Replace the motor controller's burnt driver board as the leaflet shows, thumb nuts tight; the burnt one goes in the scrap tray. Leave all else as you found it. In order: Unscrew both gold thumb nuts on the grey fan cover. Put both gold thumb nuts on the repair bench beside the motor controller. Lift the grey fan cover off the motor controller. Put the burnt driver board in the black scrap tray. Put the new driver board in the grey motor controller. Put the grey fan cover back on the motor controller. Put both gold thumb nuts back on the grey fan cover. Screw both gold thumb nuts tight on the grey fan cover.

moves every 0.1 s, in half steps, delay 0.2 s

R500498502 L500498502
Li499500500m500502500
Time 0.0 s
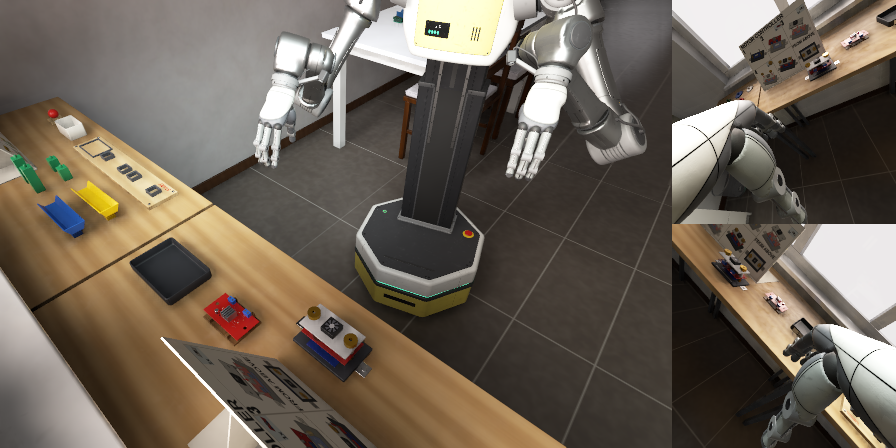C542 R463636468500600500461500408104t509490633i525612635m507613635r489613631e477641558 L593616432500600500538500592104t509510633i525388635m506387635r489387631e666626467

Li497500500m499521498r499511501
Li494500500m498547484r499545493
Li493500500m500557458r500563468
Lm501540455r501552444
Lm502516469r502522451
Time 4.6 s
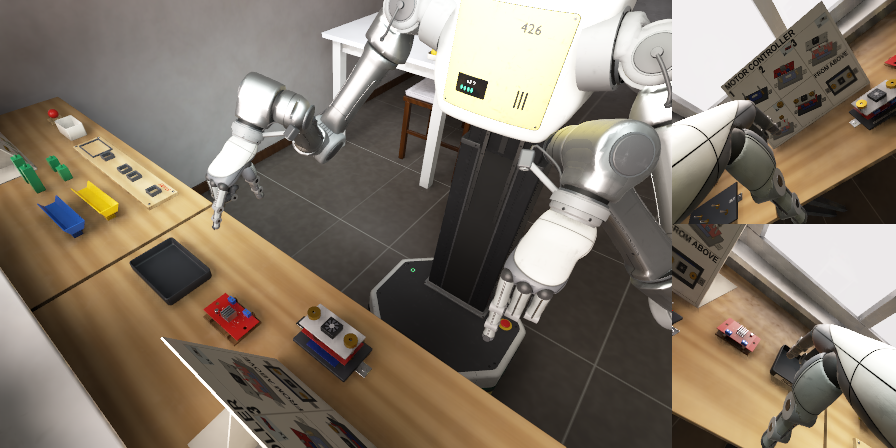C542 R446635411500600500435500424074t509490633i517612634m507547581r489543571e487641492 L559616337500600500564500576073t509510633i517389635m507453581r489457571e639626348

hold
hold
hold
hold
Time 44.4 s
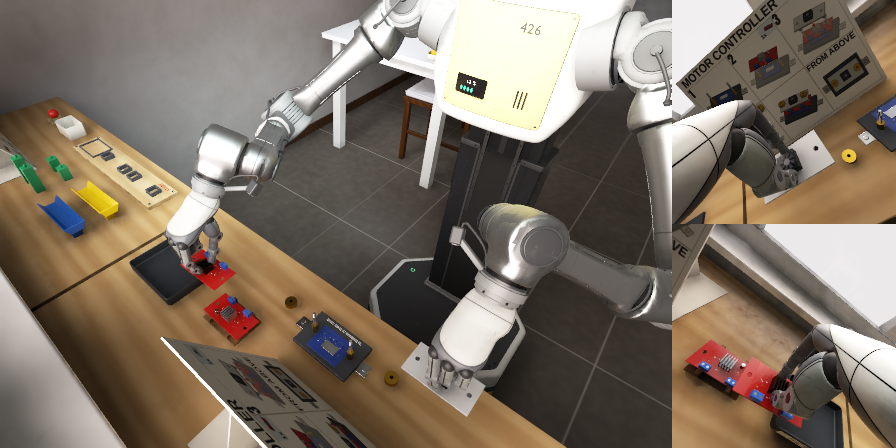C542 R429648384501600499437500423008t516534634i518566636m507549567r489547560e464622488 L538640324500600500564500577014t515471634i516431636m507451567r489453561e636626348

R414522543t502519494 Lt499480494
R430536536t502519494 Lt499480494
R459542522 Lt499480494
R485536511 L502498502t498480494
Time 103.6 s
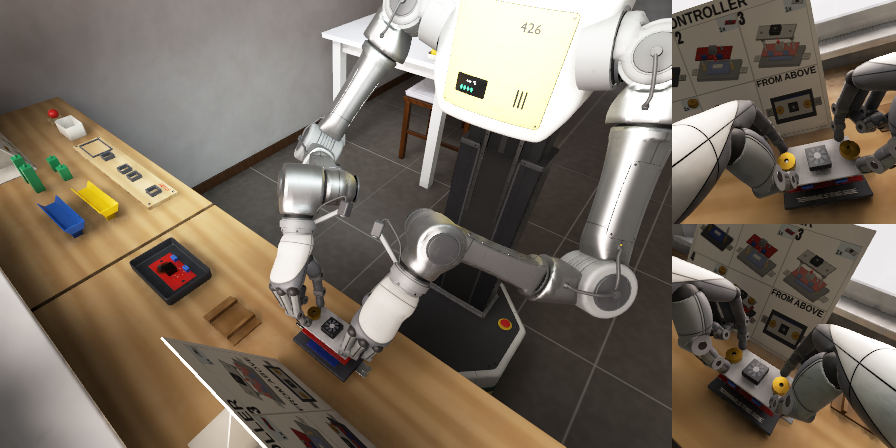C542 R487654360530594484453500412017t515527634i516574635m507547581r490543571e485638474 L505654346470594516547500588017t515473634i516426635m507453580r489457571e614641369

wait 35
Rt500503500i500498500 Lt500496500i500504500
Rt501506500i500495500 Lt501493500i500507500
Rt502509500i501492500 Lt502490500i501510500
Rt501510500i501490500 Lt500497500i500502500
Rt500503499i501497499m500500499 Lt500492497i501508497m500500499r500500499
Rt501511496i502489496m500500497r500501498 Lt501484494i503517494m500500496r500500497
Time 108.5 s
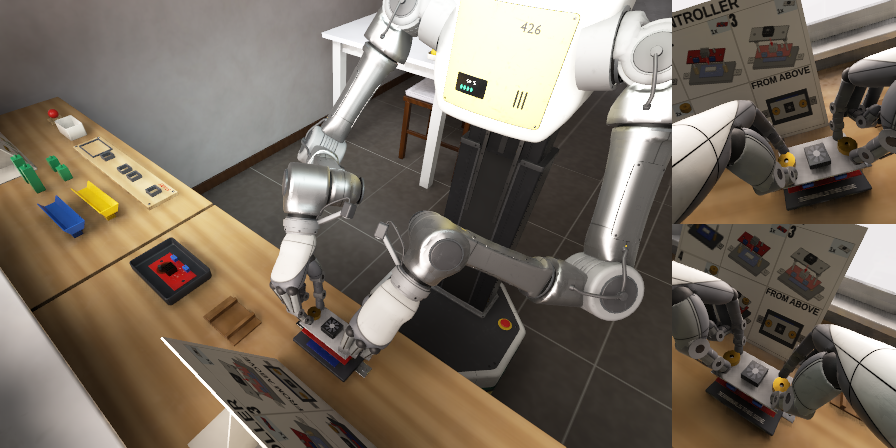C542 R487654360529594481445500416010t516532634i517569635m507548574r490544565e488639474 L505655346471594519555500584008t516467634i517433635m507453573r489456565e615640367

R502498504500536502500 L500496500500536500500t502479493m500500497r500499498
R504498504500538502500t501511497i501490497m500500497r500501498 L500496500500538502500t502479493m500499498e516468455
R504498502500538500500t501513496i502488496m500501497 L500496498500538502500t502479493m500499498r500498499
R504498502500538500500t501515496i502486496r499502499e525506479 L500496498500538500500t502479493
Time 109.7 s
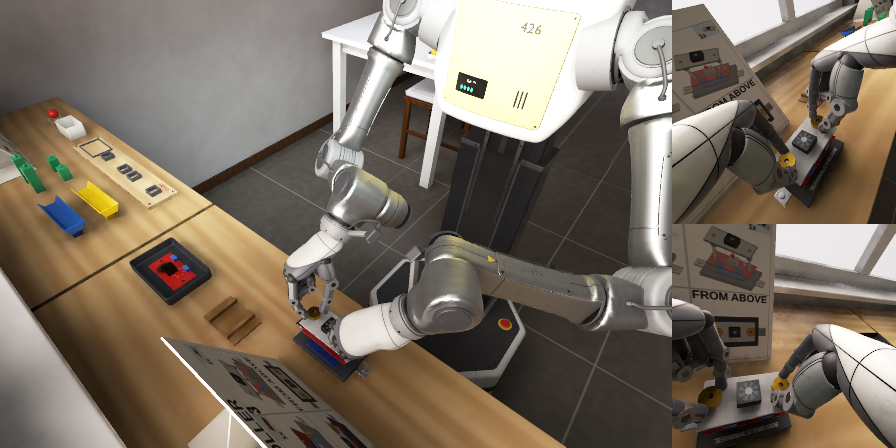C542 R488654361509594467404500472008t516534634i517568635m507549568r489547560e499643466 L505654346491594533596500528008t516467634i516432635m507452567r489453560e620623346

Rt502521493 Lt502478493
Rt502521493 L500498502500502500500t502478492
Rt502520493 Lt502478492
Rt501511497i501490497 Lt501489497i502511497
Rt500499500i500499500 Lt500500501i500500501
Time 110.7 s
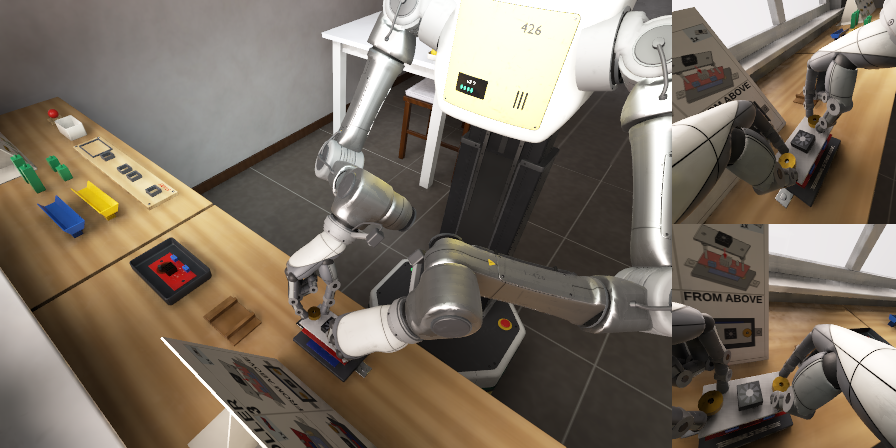C542 R488654360508594467403500477011t516532634i517570635m507549568r489547560e499642464 L505654345492594533597500523012t515469634i516430635m507452567r489453560e620622345

Rt498490500i500510500m500499506r500498505 Lt498509500i500491500m500500502r500502505
Rt499490500m500498508r500499505 Lt498510500i500491500m500502508
Rt499494500i500505500m499498508r500499506 Lt499506500i500495500m500501509r500501506
Rm499500506r501499506 Lm499501508r500501506
Rm500501504 Lm499500505r500501505
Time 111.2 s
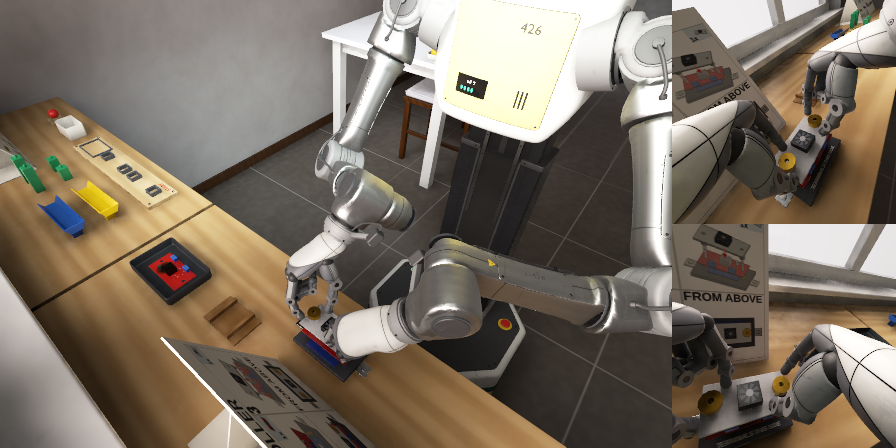C542 R488654361508594467403500477024t514523634i517579635m507547573r489545564e499642464 L505654345492594533597500523024t514477634i516422635m507453571r489455564e620622345

R500490502r500498504 L502490502
R500478502r500499502e491490488 L502478502
R498458508m500500501e485486489 L508458502m500499501r500500501
R493438520500498500500e480486491 L518438499500496500500
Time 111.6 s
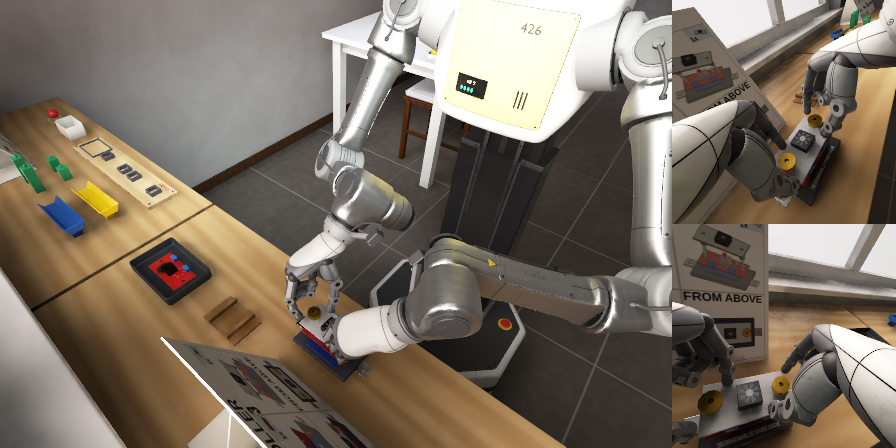C542 R488654361508594467403500477026t514521634i517580635m507547579r489544570e499642464 L505654346492594533597500523026t514479634i516420635m506454579r489456570e620621345

R484436541500490500500 L542434494500488500500
R475450565500478500500 L570448490500478500500
R466464584500470500500 L589464485500472500500
R465470592502468500500e447492593 L597470485500470500500
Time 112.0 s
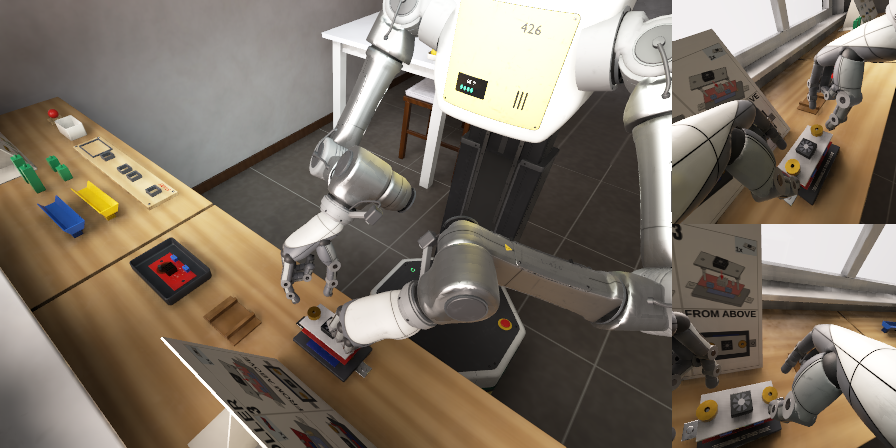C542 R486643364509594467403500474026t514521634i517580635m507547580r489543571e495640464 L509643345491594533596500526027t514479634i516420635m506453580r489456571e623618342

R463470592502470500500e447486597 L599472485502470498500
R463472590500470500500e453482597 L597474485502472498500
R470476576500474498500e464484584 L581480488500476498500
R479484553500482498500e475486557 L558486491500482498500
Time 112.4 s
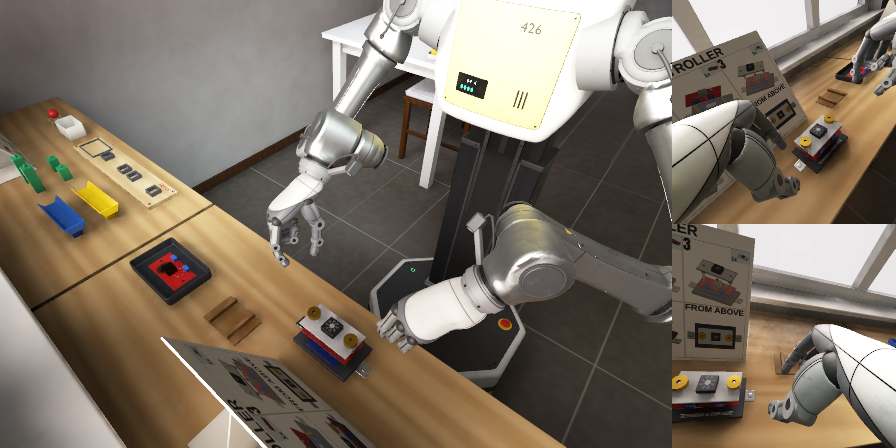C542 R479637382515594470411500455026t514521634i517580635m507547580r489543571e485639482 L527636341483594530589501546027t514479634i516420635m506453580r489456571e642619343

R488490531 L532492494
R495496512500496500500
L504498500
L502498502500498500500
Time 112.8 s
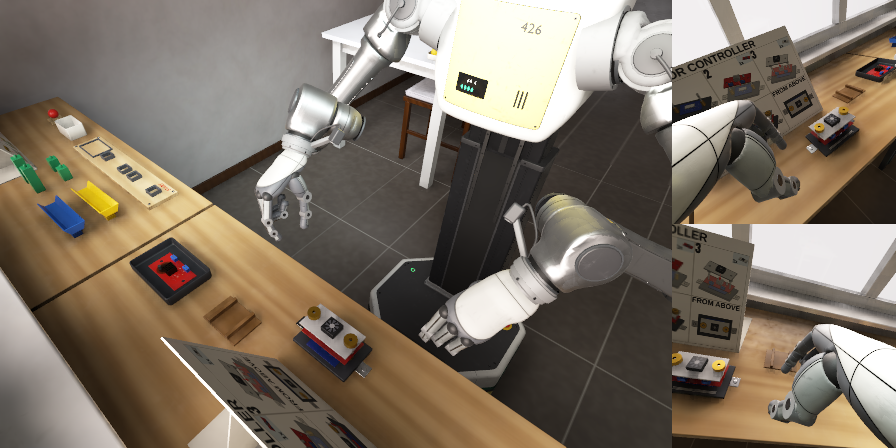C542 R475633394520594472418500443026t514521634i517580635m507547580r489543571e479637495 L540633339480594528582501557027t514479634i516420635m506453580r489456571e654618346

hold
L502498504500500500500
hold
hold
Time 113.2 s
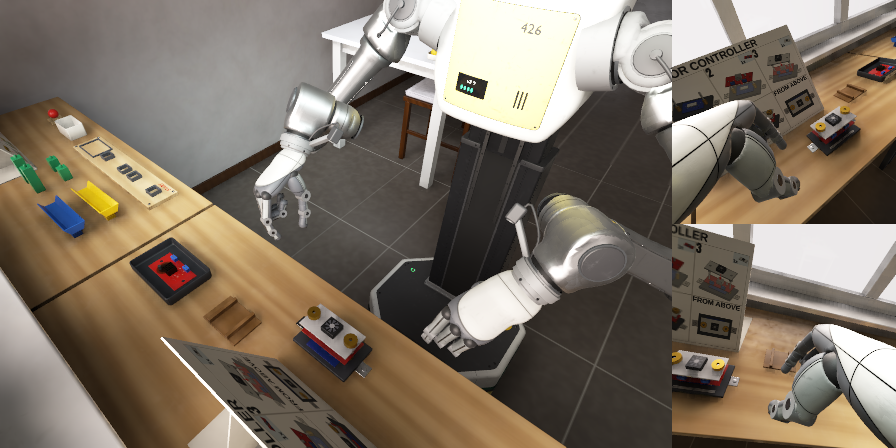C542 R475633394520594472418500442026t514521634i517580635m507547580r489543571e479636496 L540633339480594528582500558027t514479634i516420635m506453580r489456571e654618346

L500500500
hold
L500498502
hold
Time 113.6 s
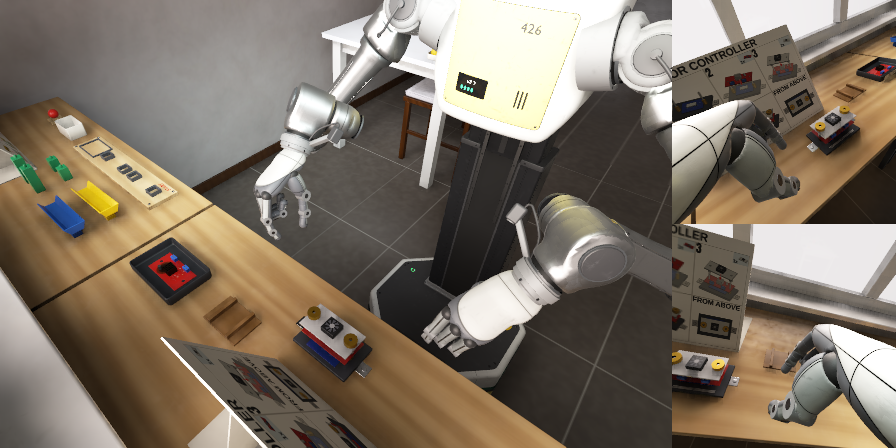C542 R475633394520594472418500442026t514521634i517580635m507547580r489543571e479636496 L540633339480594528582500557027t514479634i516420635m506453580r489456571e654618346

hold
hold
hold
hold
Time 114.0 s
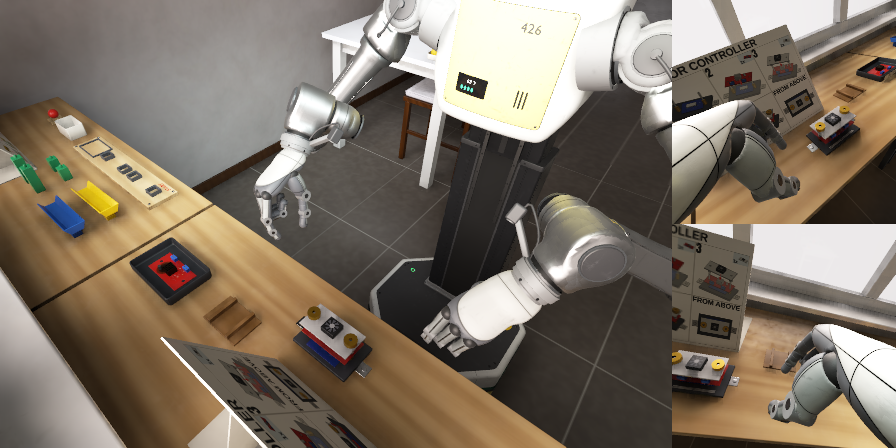C542 R475633394520594472418500442026t514521634i517580635m507547580r489543571e479636496 L540633339480594528582500557027t514479634i516420635m506453580r489456571e654618346

hold
hold
hold
hold
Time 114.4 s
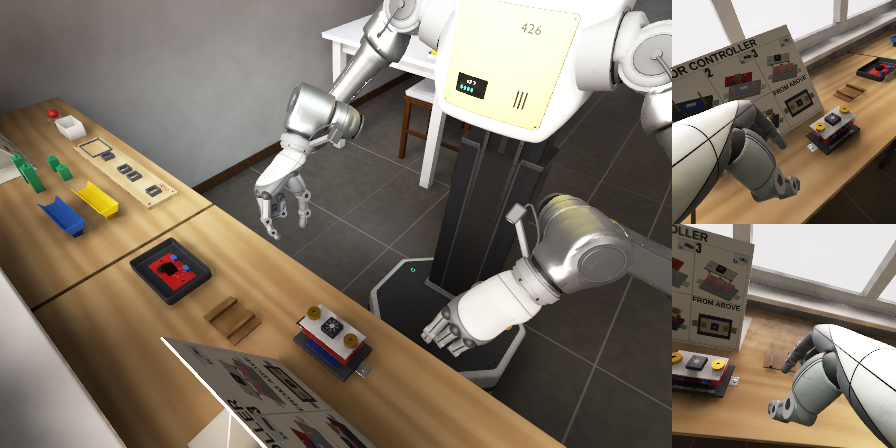C542 R475633394520594472418500442026t514521634i517580635m507547580r489543571e479636496 L540633339480594528582500557027t514479634i516420635m506453580r489456571e654618346

done
